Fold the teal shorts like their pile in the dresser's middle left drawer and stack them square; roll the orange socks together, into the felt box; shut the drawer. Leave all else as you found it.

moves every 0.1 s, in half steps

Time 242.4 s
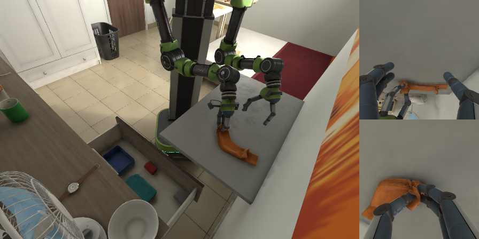C547 R561651383501598481494519598000t500487644i512505646m488503647e499617471 L603645400462586467565500424100t500559646i512442647m488442647e579624506

R497490516455500498500
R497492516455500498500
R498492519453500497500
R498496519453500497500
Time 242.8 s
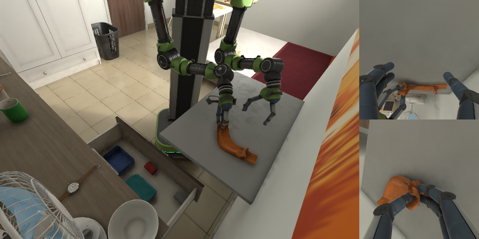C547 R561649385502590458495543590000t500487644i512504646m488503646e493620480 L603645400462586467565500424100t500559646i512442647m488442647e579624506

R498502521455498498500
R498504521455498498500
R498506521455500498500
R498508521455500498500
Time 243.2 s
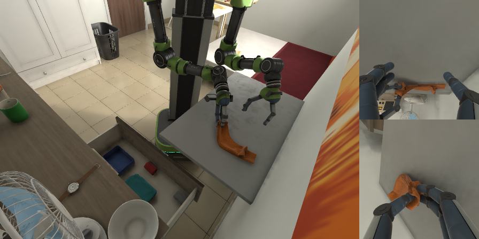C547 R561649388504577436496564577000t500487644i512504646m488503646e487623487 L603645400462586467565500424100t500559646i512442647m488442647e580624506

R499508522455500498500
R498508521455500498500
R500506520457498499500
R498504514470498500500
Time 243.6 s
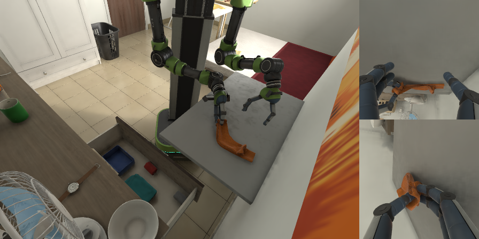C547 R561650390505559420497580559000t500487644i512504646m488503646e484624490 L603645400462586467565500424100t500559646i512442647m488442647e580624506

R500500509483498499500
hold
hold
hold
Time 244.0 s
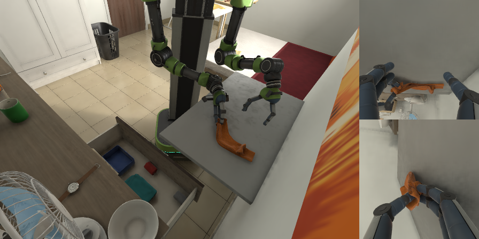C547 R561650391505553416496585553000t500487644i512504646m488503646e483624491 L603645399462586467565500424100t500559646i512442647m488442647e580624506

hold
R497494503t500518491i500487493m500487493
R498490504500502500500t500504497i500503498m500503498
R498486506t500488501i500518501m500521501
R499486506502502501500t500482501i500524501m500526501
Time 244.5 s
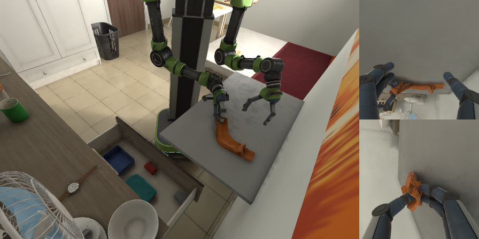C547 R561649391505554416497584553013t500482644i512513646m488513646e483624491 L603645399462586467565500424100t500559646i512442647m488442647e580624506

R498488510504502500500t500480502i500524501m500526501
R498490514509500500500t500490501i500514500m500514500
R498492519509500500500t500497500i500505500m500505500
R498492521511500500500
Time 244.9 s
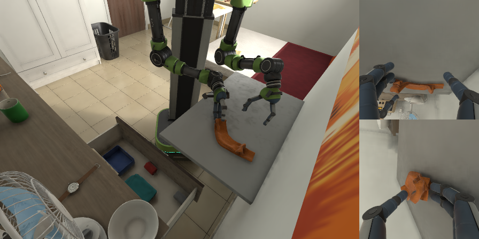C547 R561648393505557418497582557045t500468646i512530647m488531647e483624492 L603645400462586467565500424100t500559646i512442647m488442647e580624506

R497492523511500500500m500499500
R498492521513500501500
R497490516522500501500
R498488510532500501500
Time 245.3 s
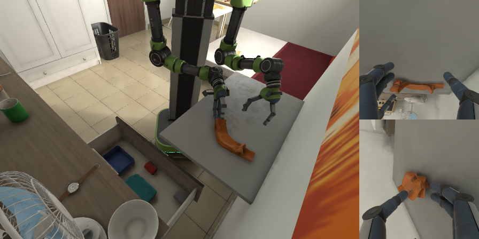C547 R560647396504564423497577564044t500469645i512530647m488530647e482624492 L603645400462586467565500424100t500559646i512442647m488442647e580624506

R498484506539500502500
R498484504543500501500
R500484504545500502500
R500486504545500502500
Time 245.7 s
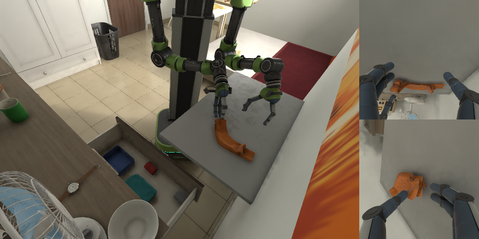C547 R560645397503581441496559580044t500469645i512530647m488530647e485624490 L603645399462586467565500424100t500559646i512442647m488442647e580624506

R500486500545500502500
R500490496545500502500
R500490491545500502500
R500490489543500501500
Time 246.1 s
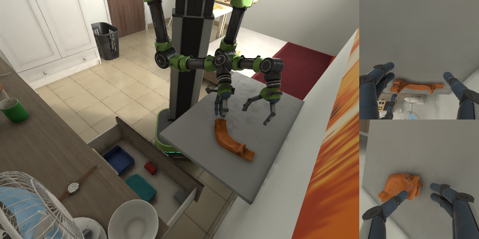C547 R560644397502593462495538593044t500469645i512530647m488530647e491622484 L603645400462586467565500424100t500559646i512442647m488442647e580624506

R499492487543498501500
R499492487543500501500
R499492487545500502500
R498492488545500502500
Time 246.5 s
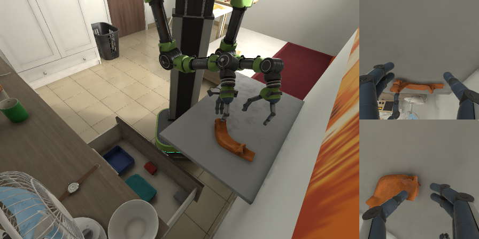C547 R561643395500599486495514599044t500469645i512530647m488530647e497619476 L603645400462586467565500424100t500559646i512442647m488442647e580624506

R497492486543500501500
R497494486543500501500
R499494487543500501500
R498494488541500500500
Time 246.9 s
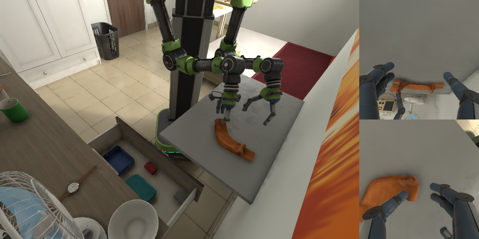C547 R561643393499599510495490599044t500469645i512530647m488530647e503614466 L603645399462586467565500424100t500559646i512442647m488442647e579624506

R499494493530500500500
hold
hold
hold
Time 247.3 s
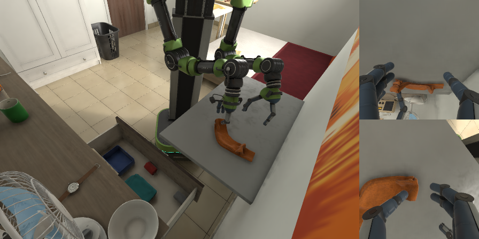C547 R561642393499598521495479598044t500469645i512530647m488530647e506610460 L603645399462586467565500424100t500559646i512442647m488442647e579624506

R497498501
hold
R499500497506500501500t500497500i500503500m500503500
R498502495517500501500
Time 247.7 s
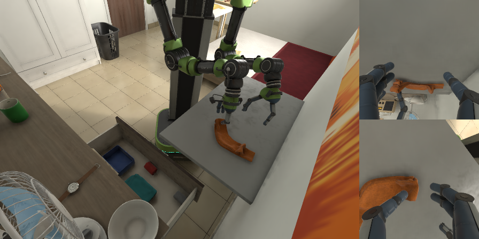C547 R561642392499597522495478597046t500468645i512531647m488531647e506610460 L603645400462586467565500424100t500559646i512442647m488442647e579624506

R498506490528498501500
R499506487535498500500
R497508486537500501500
R500506485537500501500
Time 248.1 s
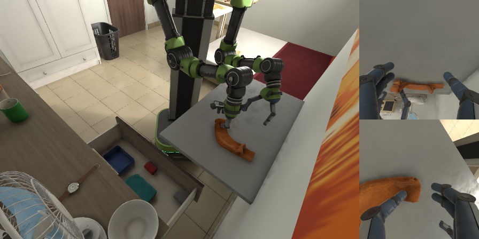C547 R561644390497592540495460591049t500466645i512533647m488533647e509604452 L603645399462586467565500424100t500559646i512442647m488442647e579624506

R499510487537500501500
R498514488537500501500
R498518490537500501500
R498522490537500501500
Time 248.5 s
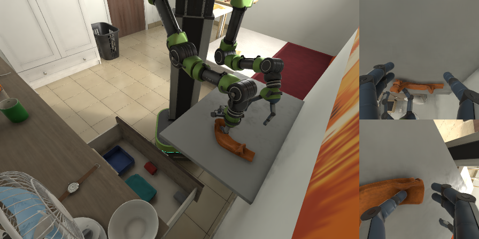C547 R561646389496581558495441581049t500466645i512533647m488533647e512596442 L603645399462586467565500424100t500559646i512442647m488442647e579624506

R499518493530500500500
hold
hold
hold
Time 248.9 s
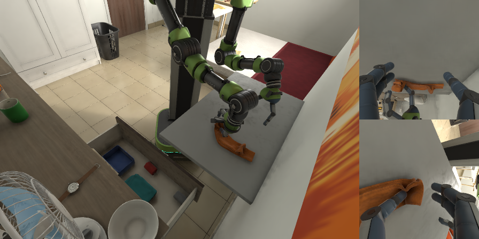C547 R561648388496574567495433574049t500466645i512533647m488533647e514588435 L603645399462586467565500424100t500559646i512442647m488442647e579624506

hold
hold
hold
R497502503t500505500i500495500m500495500
R496504505
